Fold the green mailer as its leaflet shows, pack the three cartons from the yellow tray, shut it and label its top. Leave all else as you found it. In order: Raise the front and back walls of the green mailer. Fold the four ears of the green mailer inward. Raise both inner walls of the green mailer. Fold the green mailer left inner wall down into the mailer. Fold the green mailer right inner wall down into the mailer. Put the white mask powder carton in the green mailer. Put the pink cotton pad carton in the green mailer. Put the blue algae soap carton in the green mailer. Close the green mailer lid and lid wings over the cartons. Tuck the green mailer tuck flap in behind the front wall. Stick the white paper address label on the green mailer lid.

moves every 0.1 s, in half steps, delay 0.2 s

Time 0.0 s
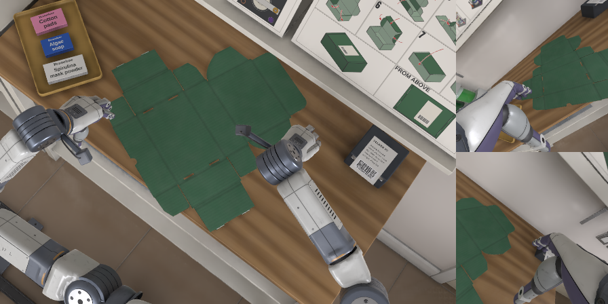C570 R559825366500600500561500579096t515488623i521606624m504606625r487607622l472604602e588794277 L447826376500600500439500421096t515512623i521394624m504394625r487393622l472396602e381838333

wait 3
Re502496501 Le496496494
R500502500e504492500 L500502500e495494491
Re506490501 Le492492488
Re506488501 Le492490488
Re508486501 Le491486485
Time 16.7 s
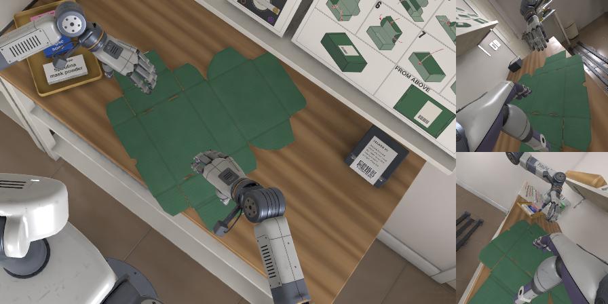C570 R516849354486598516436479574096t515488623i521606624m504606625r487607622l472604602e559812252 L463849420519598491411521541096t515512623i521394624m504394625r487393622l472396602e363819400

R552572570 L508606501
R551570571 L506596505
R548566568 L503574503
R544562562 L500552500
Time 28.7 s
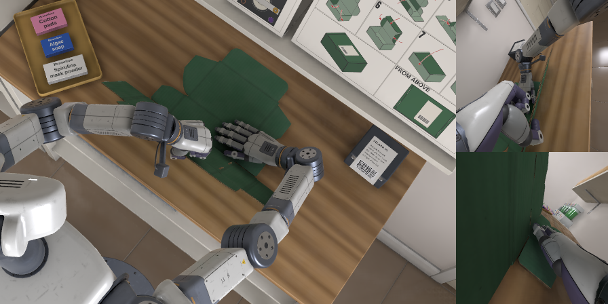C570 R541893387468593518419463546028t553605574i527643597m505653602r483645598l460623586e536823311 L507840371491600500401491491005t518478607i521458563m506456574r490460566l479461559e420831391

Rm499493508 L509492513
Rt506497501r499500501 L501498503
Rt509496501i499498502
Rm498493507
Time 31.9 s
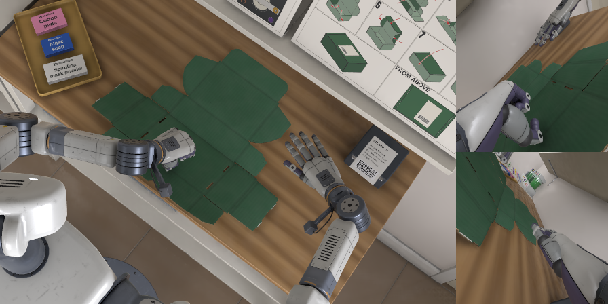C570 R583878371503591542449465579028t556604574i526640601m505653602r482645598l460623586e552825268 L499866374511599508421513441004t517477606i521458563m506456574r490460566l479461559e398847380

R504530511 L492558488
R502502501 L493550490
L494540493
L497534497
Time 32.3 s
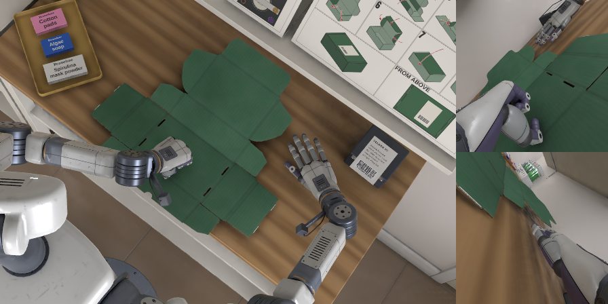C570 R585887374509588547450463578028t556604574i526640601m505653602r482645598l460623586e548830272 L497878372511599508421514440004t517477606i521458563m506456574r490460566l479461559e393850376

L498530499
L499524502500500500500
hold
hold
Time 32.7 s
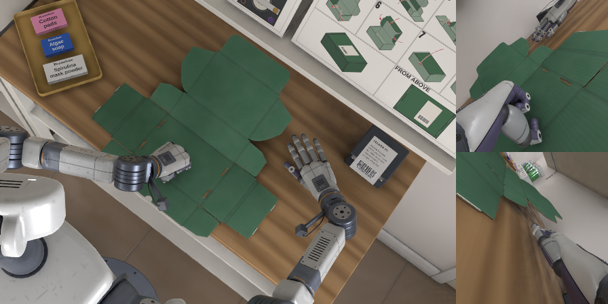C570 R584887373510588547450463578028t556604574i526640601m505653602r482645598l460623586e548830272 L497881371512599508421514440003t517476604i521458563m506456574r490460566l479461559e392850375

hold
hold
R505502504
R506504505
hold
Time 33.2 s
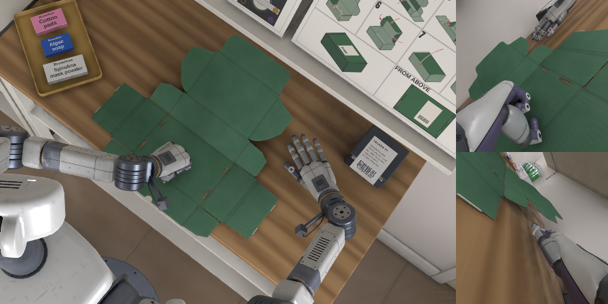C570 R585887374509588547450463578028t556604574i526640601m505653602r482645598l460623586e548830273 L497881371511599508421513440003t516476604i521458563m506456574r490460566l479461559e392850375

hold
R504502502
hold
R499506513501500498500
R482518540503500497500
R468522567507498494500
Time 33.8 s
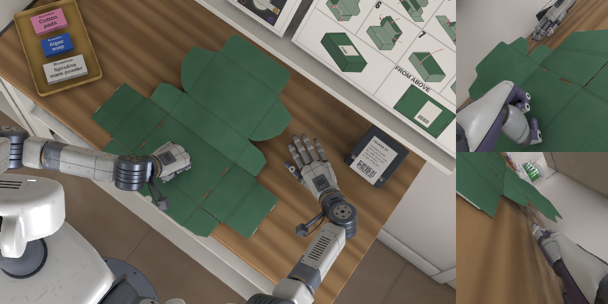C570 R585887374510587548450463578028t556604574i526640601m505653602r482645598l460623586e548830274 L497881371511599508421513440003t516476604i521458563m506456574r490460566l479461559e392850375

R463514582506494492500
R465500583507490490500
R465488578510482483500e489490563
R463480573511474481500
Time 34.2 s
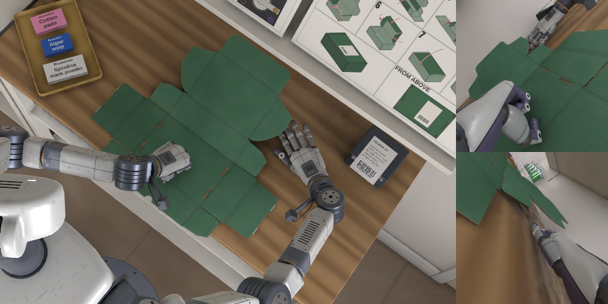C570 R577889389512584552444462574028t556604574i526640601m505653602r482645598l460623586e543832286 L497881371511599508421513440003t517476604i521458563m506456574r490460566l479461559e392850375

R456474563509470484500
R442476551502470495500
R431478530496474505500
R430482510485480513500
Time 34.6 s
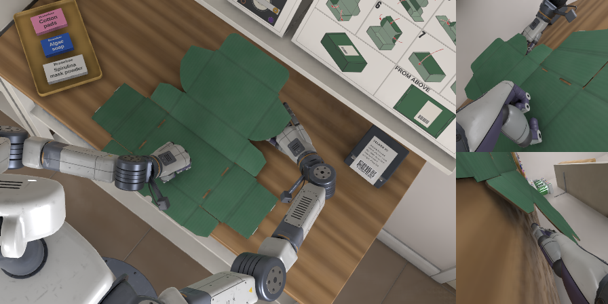C570 R567884402510580560427465559028t556604574i526640601m505653602r482645598l460623586e541829298 L497881371511599508421513440003t517476604i521458563m506456574r490460566l479461559e392850375

R433486487475486522500
R444490474466490526500
R452494470459494532500
R459492470458496534500e512478512
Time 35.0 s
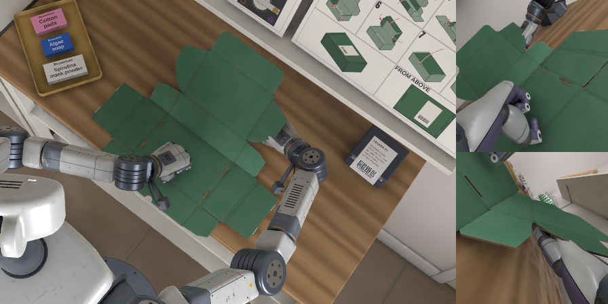C570 R552881400492588546426464556028t556604574i526640601m505653602r482645598l460623586e542828297 L497881371511599508421513440003t517476604i521458563m506456574r490460566l479461559e392850375

R465488471458498536500
R471484472456500535500
R470478473454500534500
R472476474455500532500 L500522504506496496500
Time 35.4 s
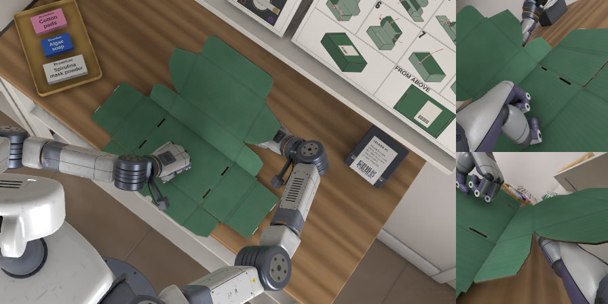C570 R544878392469593518433465566028t554604575i526640601m505653602r482645598l460623586e543823300 L497881371511599508421513441003t517475604i521458563m506456574r490460566l479461559e392850375

R473474472455500532500t502500498 L498518504515490487500e481510483
R470476469453498531500 L498514504521484477500
R469474466454496530500t504500498 L498512505526480472500
R467476461454494530500t506499499 L496512505528478473500
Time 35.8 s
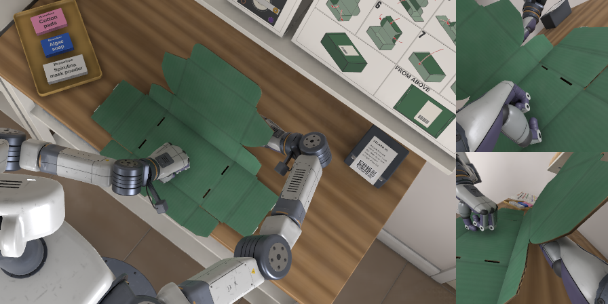C570 R536872385448585488440474576027t551605574i526640601m505653602r482645598l460623586e543820305 L496880372519597516426524438003t516476604i521458563m506456574r490460566l479461559e390852372

R463478459454492530500 L496512505528480473500
R460486458456492529500t506498500 L498512504530480472500
R457498454461490528500 L498512504532480473500e490514465
R460516453475488522500t505497501e493522486 L498512504529484476500e494510473
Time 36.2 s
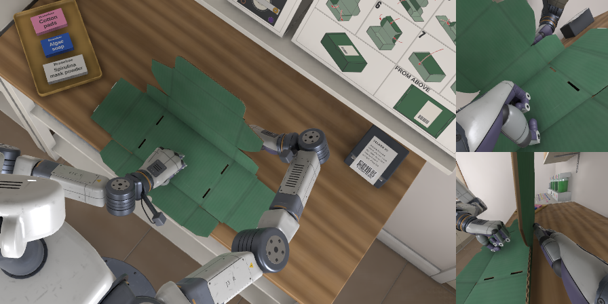C570 R528866375433563461441487580026t554605573i526640601m505653602r482645598l460623586e541820308 L496877372532588535441548435003t514476605i521458563m506456574r490460566l479461559e386856364

R463536459502490505500t505497502e509532451
R470548464525494487500t502498501i502501498
R474552471540498474500t498501501i504500499
R479544478538500473500i504500498r503498503
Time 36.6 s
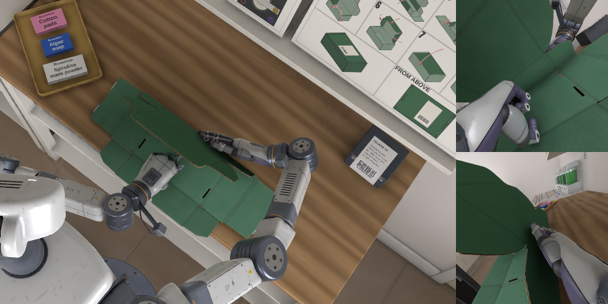C570 R521871367431558457439486578032t559603574i524643597m503656598r480647595l460623586e542826299 L495875372537581546450559437002t513474605i521458563m506456574r490460566l479461559e386857360

R485528484522496481500t497501500r504497504
R492514494508494493500i502501498m501496505r506496506
Ri502500498r501499501 L504522511504498495500
Ri502500498
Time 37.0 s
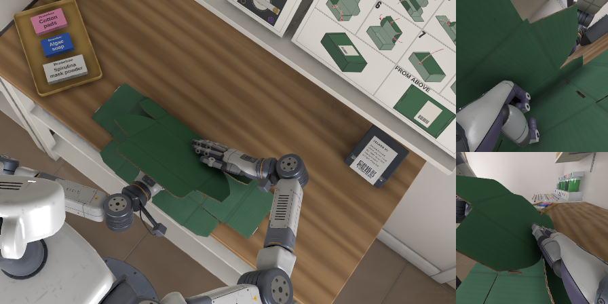C570 R518876364439573469438480576030t555604574i526644597m504655600r482645597l460623586e545830287 L495875372537580547450560437001t513473605i521458563m506456574r490460566l479461559e386857360

Ri502500497r500499501
R514500502499498497500r500500499
R547486499500500496500m502497503
R581474499502504495500i501501498
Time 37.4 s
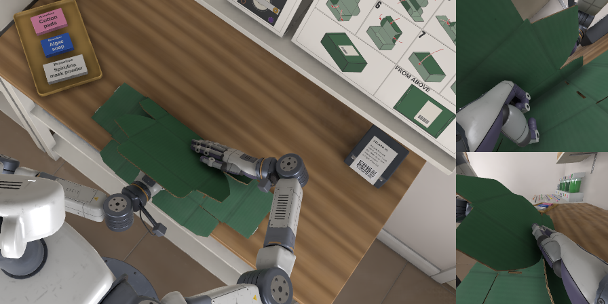C570 R519876364439572469438480576030t555604574i528644595m503655601r482645598l460623586e545830288 L495875372537580547450560437001t513474605i521458563m506456574r490460566l479461559e386857360

R605476501509506491500i500501499m501497503r500501500
R612488500516506485500t502500500i499501500m500501500 L504522511505498498500
R614500496522506479500i498501501m499502499
R617512485529504476500t499500501i499500502m499501498e522474486 L502516510
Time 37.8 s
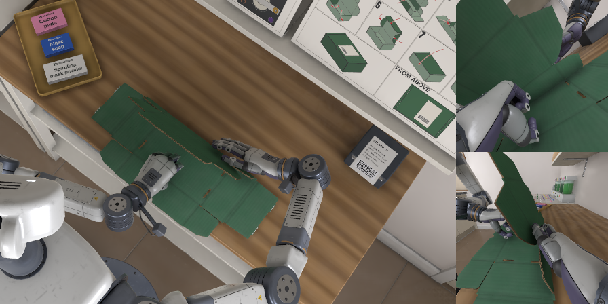C570 R537872364442578475439479577030t555604574i528645593m505652604r482646597l460623586e549824288 L495875372537580547450560437001t514473605i521458563m506456574r490460566l479461559e386857360

R613524472537502473500t499500501i499498503r500501499e521482468 L503500508503502497500
R607528456539502472500e519492449 L500488504502506501500
R595516444541498472500m500499500e514496434 L496482500498514504500
R567502434539494476500t501500500m500499500e513498423 L488484492494522508500
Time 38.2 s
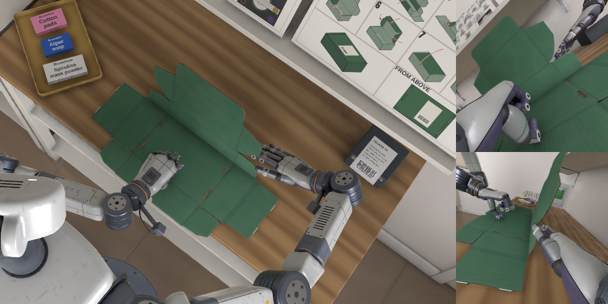C570 R561876359458591497437473573028t556604575i527644596m504651606r482646596l460623586e553821282 L495875373537581546448559438003t517476606i521458563m506456574r490460566l479461559e385857362

R518490436534486478500m500504495r500500499 L483490488491528511500
R467486452525482483500t501500500 L482496485490530513500
R423486485515482487500 L483498488489532515500
R395492518506486492500t501500500r500501498 L483500488488532517500
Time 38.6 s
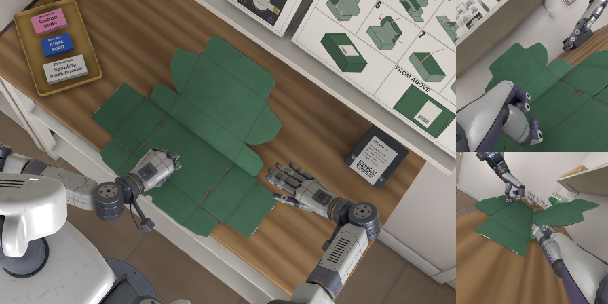C570 R568875347472594518427467559028t557603575i527643597m504650607r482645598l460623586e555821264 L493872370538586534434551446004t517476606i521458563m506456574r490460566l479461559e379852369

R385496545499488493500t499500500m500499500r500501498 L483500488489532515500
R385498560495492496500r500502497e492514523 L481500485489530515500
R386498567495492496500t499501500m500504495e492514538 L476502480490526513500
R384498566496492494500m500506493r500503497e489516548 L469504475491522509500
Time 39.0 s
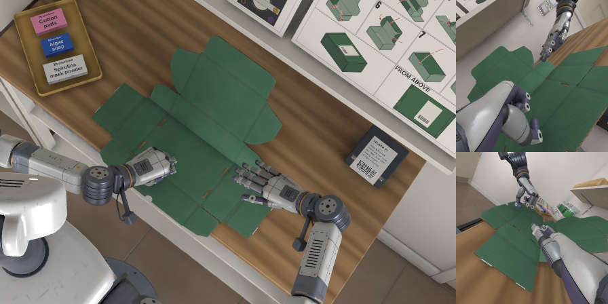C570 R545873354476596516420471552027t556603575i527643596m504648609r483643601l460623586e553824261 L489873366534592519418539459004t517476606i521458563m506456574r490460566l479461559e375845379

R385496564496492494500e486518555 L461506469495516506500
R404496553498494495500t501500500r499503497e485514553 L452506465498510505500
R447498531t499500500m500499500r499502497 L449510462498508505500
Rt499500500 L458508468498506504500
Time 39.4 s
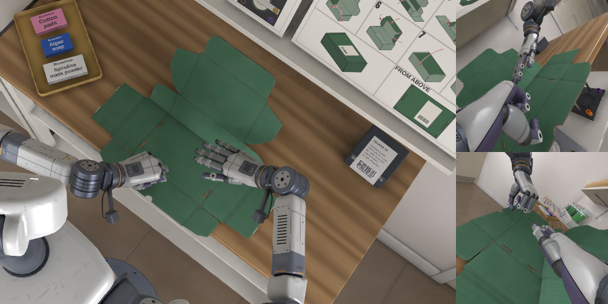C570 R523873367479597512416476549028t556604574i527643596m504651606r483645597l460623586e551827272 L481874360531594511411533468004t517476606i521458563m506456574r490460566l479461559e368841382

Rt499500500m500503495 L478506481499504502500
Rr500501498 L494502493
Rt498501500r500501498
Rt501500500r500502497
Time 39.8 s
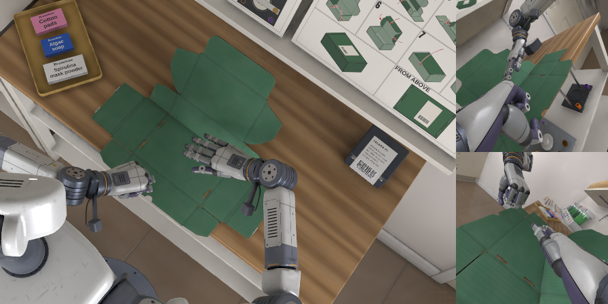C570 R521873368480597512416476548028t556603574i527643596m504649607r482644599l460623586e550827273 L475875356530595510410531471004t517476606i521458563m506456574r490460566l479461559e363840381

Rr500502497
Rt501500500
R497500497m500499500
R497500497t500500499m500503496
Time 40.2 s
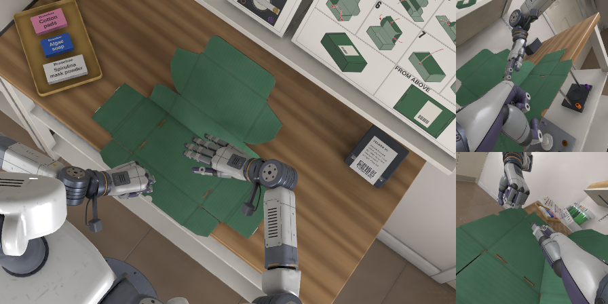C570 R521873368479597512416476548028t557603574i527643596m504650606r482642601l460623586e550827273 L475875356530595510410531471004t517476606i521458563m506456574r490460566l479461559e363840381

Rt501500500
Rt499500500
hold
Rl500502497
